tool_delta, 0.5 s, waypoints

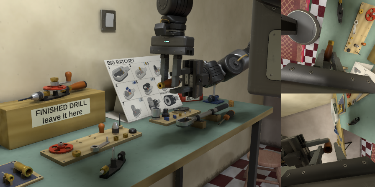R 95 137 812, -65 0 -76, 1 100 -1, 38. L 79 132 794, -5 100 -7, -76 1 65, 24. Camera 1033, 0 20 98, 100 0 0

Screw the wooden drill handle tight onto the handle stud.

R499500505500500500477 L500500500500500500491
